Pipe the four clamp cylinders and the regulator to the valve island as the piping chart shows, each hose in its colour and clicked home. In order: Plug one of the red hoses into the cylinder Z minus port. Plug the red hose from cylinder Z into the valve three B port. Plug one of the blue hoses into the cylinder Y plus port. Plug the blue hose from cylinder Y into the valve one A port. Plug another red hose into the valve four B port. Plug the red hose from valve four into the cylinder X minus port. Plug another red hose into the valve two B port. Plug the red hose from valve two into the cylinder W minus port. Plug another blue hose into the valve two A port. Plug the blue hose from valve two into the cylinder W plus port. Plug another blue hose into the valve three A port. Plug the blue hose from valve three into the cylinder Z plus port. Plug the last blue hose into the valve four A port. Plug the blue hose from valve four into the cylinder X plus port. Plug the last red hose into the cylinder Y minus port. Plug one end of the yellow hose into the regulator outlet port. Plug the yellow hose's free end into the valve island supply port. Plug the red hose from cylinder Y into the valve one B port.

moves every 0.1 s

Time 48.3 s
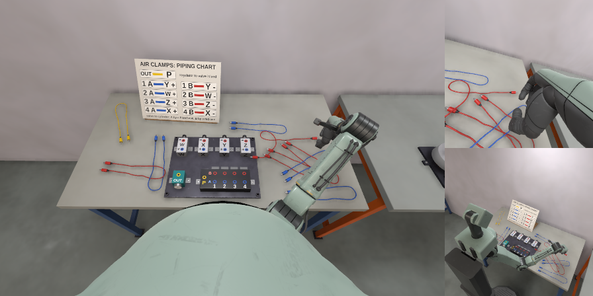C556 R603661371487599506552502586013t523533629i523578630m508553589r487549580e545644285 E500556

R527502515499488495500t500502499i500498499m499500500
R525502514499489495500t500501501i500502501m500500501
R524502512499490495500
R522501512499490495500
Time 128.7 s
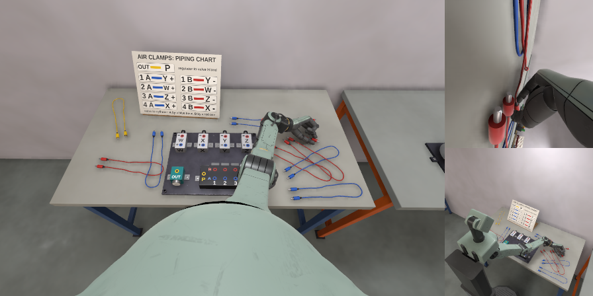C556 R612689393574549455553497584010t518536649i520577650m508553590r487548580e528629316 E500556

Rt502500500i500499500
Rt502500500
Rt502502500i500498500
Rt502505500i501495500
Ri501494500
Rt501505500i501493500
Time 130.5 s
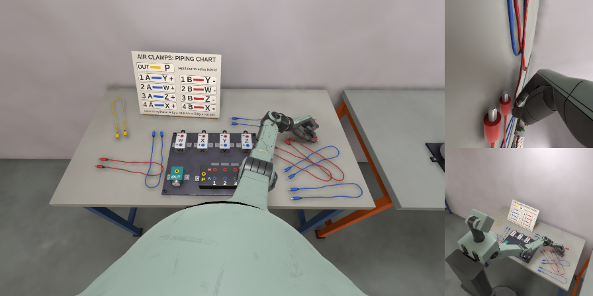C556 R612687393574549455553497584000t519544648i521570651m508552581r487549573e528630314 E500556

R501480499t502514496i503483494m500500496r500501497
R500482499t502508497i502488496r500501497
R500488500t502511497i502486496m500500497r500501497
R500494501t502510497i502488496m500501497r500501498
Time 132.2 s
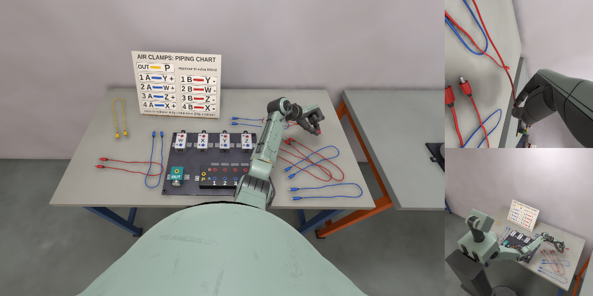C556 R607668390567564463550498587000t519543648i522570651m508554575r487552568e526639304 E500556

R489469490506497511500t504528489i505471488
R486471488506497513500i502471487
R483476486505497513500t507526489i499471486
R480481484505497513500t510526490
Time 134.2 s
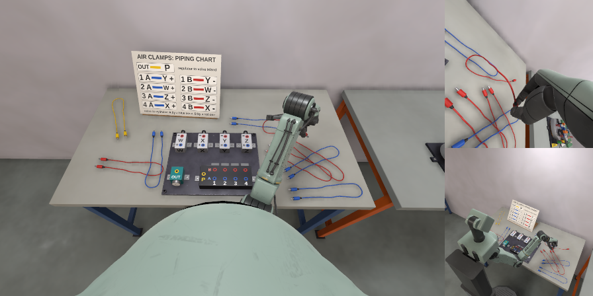C556 R583652373532594486539500592000t522543649i521570651m508554575r487552567e527648291 E500556

R473495479505496514500t500515495i503484495
R473497479504496515500t500518494i503482493
R473500479504497516500t501521493i504479492
R473502479504497516500t501523491i504476490
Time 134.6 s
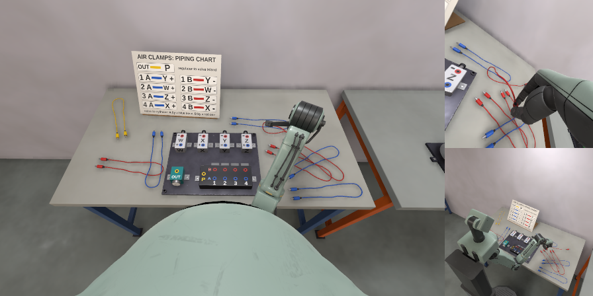C556 R570651365512599495533501594000t521543649i522570651m508554575r487552567e526651284 E500556

R473503479504496516500t502526490i505474489
R475503481504496516500t502528489i505472488
R485502488502498510500
hold
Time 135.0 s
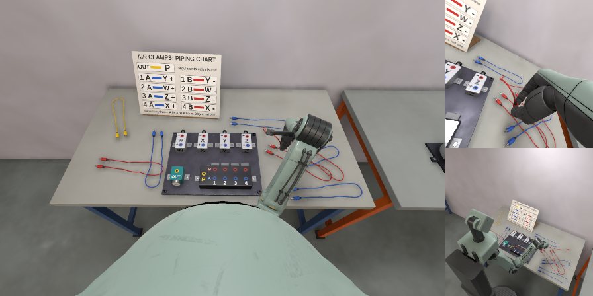C556 R561652359495600500529502596000t521543649i522569651m508554575r487552567e526654278 E500556

Rt501525490i504474489
Rt500518494i502481493
R500500499500500501500t500513496i499486495
Rt504512497i496486495
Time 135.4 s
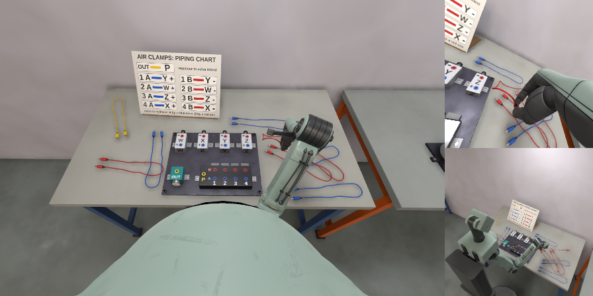C556 R561652359494600499529502596000t516543648i521570651m508554575r487552567e526654277 E500556

Rt506513496i501486495
R501500502499500499500t506513496i502487496
R504501504499500497500t504512496i502488496
R509502508498499493500i502489496
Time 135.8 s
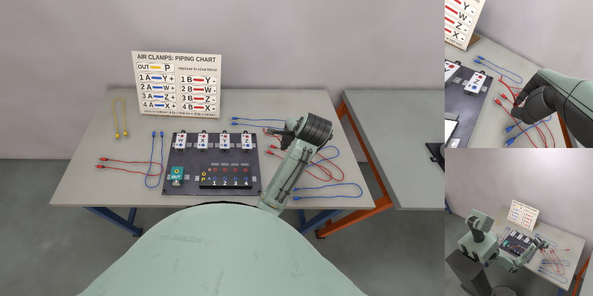C556 R563653360497600498529503596000t520543649i521570651m508554575r487552567e526654278 E500556

R515503512497499489500t502511497
R520504516497500486500t501512496i502488496
R524505519496500483500t501514496i502486496
R527505521495499481500t501516495i502485495
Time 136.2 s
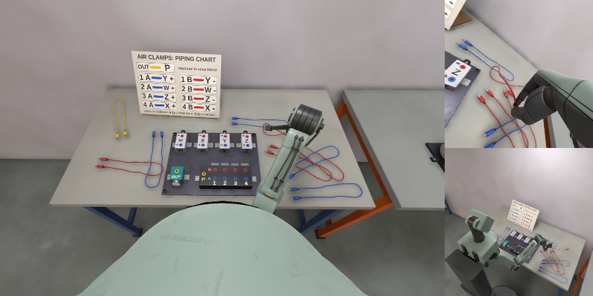C556 R573655367520598492529502596000t520543649i521570651m508554575r487552567e526652283 E500556

R528506522495499480500t502517494i503483494
R527507521496500479500t502519493i503481493
R527507520496500479500t503521493i504479493
R521505516497499484500t502520493
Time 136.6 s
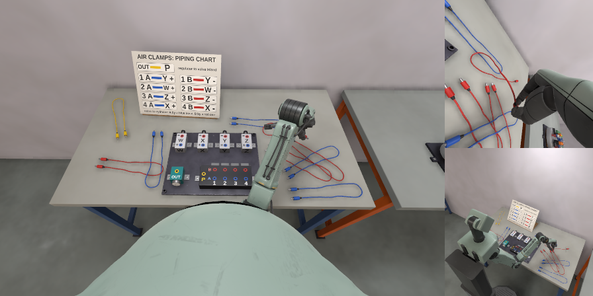C556 R587657376547587485529501596000t520543649i522570651m508554575r487552567e524650288 E500556

R510502508
Ri502479492
R500500499500500499500t502517494i501482493
R499500499t502511497i501488496
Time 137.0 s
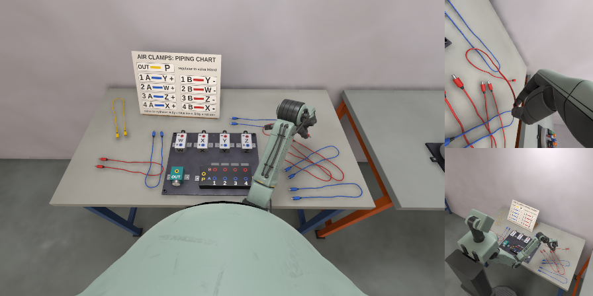C556 R588657377550585484528501596000t519543648i521570651m508554575r487552567e524650289 E500556

Rt502509498i502490497
hold
hold
Rt501510497
R500500500
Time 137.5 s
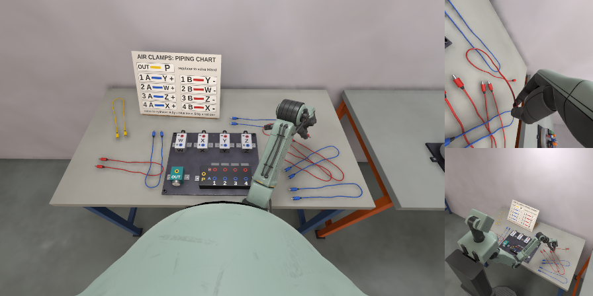C556 R588657377550585484528501596001t520542649i522570651m508554575r487552567e524650289 E500556

R508505506499500495500
R519512514498500488500
R523518517497499485500t501512496i501488496
R521521516497499486500t502514495i502486495
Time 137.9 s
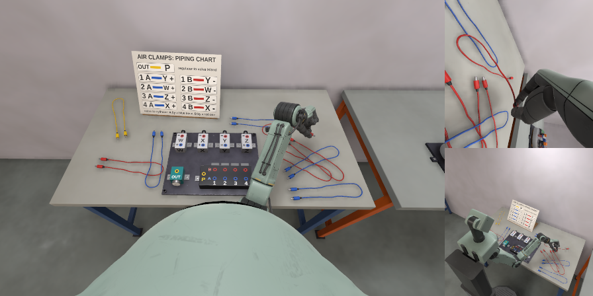C556 R596662382562577482528500596000t520543649i522570651m508554575r487552567e523649290 E500556

R519523515498499487500t502516495i502484495
R518524514499499488500t502517494i503483494
R518525514498499488500t502519493i503481493
R519525514498499488500t503520493i504479492
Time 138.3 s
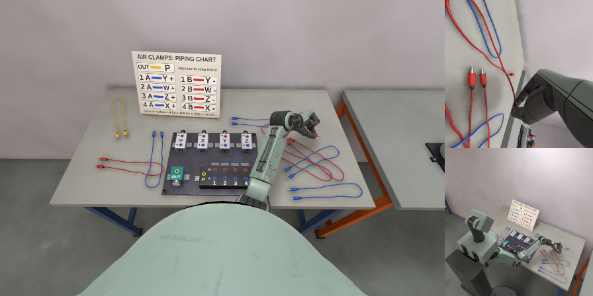C556 R605672388575563479528499596000t520543649i521570651m508554575r487552567e524648292 E500556

R517523512499499489500
R515520510499499491500
R511514508499499493500t502520493
R506510505500499495500
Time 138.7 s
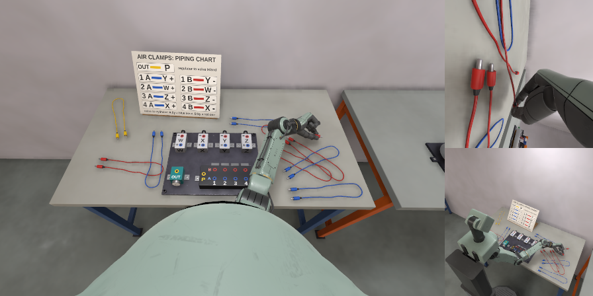C556 R612680392582552478527498596000t520543649i523570651m508554575r487552567e525645296 E500556

R503505503t502519493i502481492
R501501502500499499500t502514496i501486495
Rt501509497i500491497
hold
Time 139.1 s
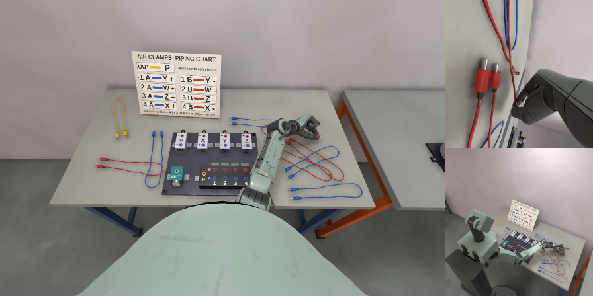C556 R612681393584550478526497596000t520543649i521570651m508554575r487552567e525645297 E500556

Rt502510497
hold
Ri502490497
R499497499500500501500t501513496i502488496
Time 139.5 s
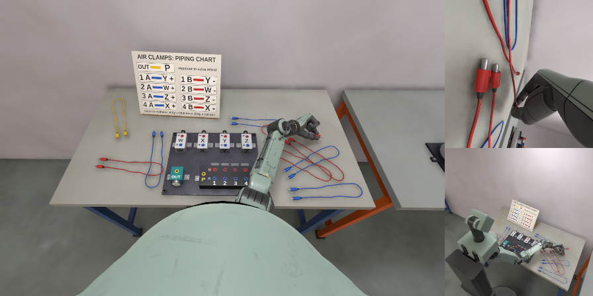C556 R612681393584550479526497596001t520542649i521570651m508554575r487552567e525645296 E500556

R499493499501501502500i502487496
R497487499501502504500
R496481500501503506500
R494474500502504508500t502514496
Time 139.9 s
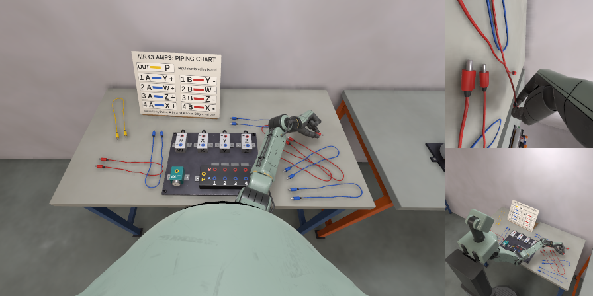C556 R611676393580555477529497596000t520543649i521570651m508554575r487552567e525645297 E500556

R492468499503505510500
R490464498503505512500t502515495i503485495
R490463498504505512500t502517494i503483494
R487465497504506513500t502520493i503480493
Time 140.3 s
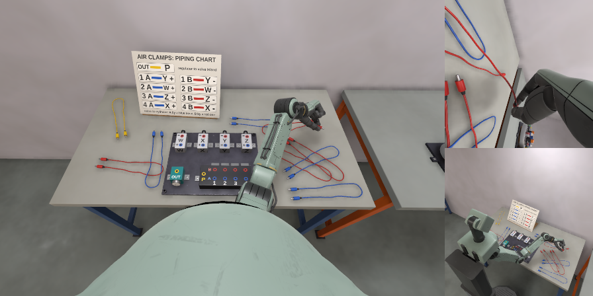C556 R607663392570567476535498594000t520543649i522570651m508554575r487552567e527642300 E500556

R484471496504507514500t502522492i503477491
R479475496505508514500t503524491i505475490
R475481495506508515500t503526490i505474489
R471485494507508516500
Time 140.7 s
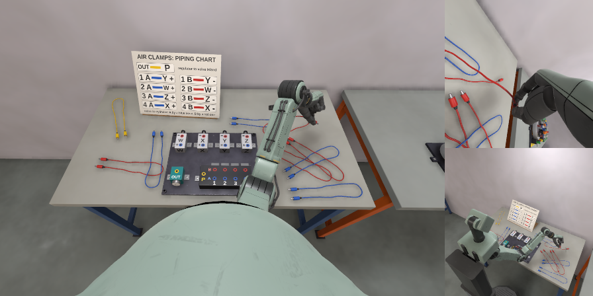C556 R596651390549584476546498589000t517545648i530569651m508554575r487552567e528639304 E500556

R468489493507509517500t507524491i497474488
R467492492508509517500t511524491
R467494492509509516500i505474489
R467496492509509516500
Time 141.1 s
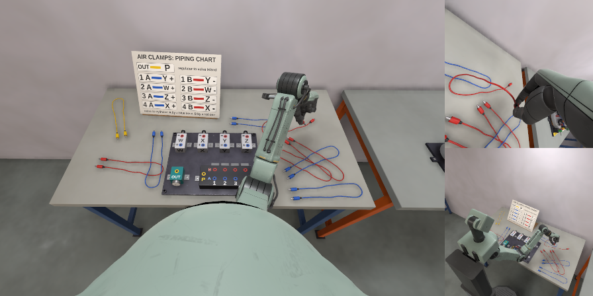C556 R581648387525596484557499582000t517544648i521570651m508554575r487552567e527640303 E500556

R467498492510509517500
R468500492511509516500
R469502491511509515500
R469503491511509516500
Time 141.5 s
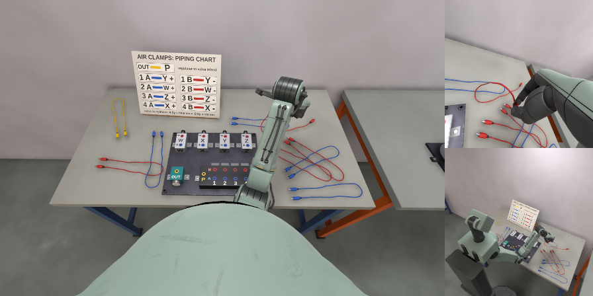C556 R566647384501600499567500574000t521544649i522570651m508554575r487552567e524645297 E500556

R469504491512509515500t503526490
R469506491513509514500
R468508491513509514500
R470510492512508513500
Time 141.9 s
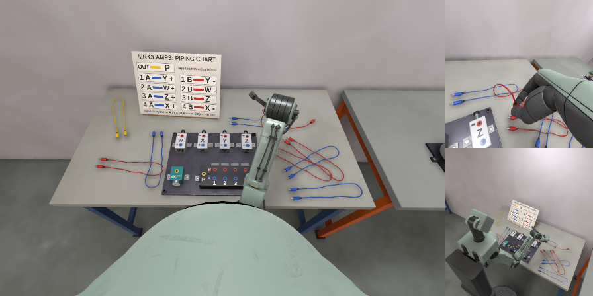C556 R551649381481596520576502565000t521544649i522570651m508554575r487552567e519652286 E500556

R473513494512507512500t502523491i504477491
R476516498510506509500t502524491i504476491
R480519501507505506500t502521492i504478492
R486518503505503504500t501515495i502484495
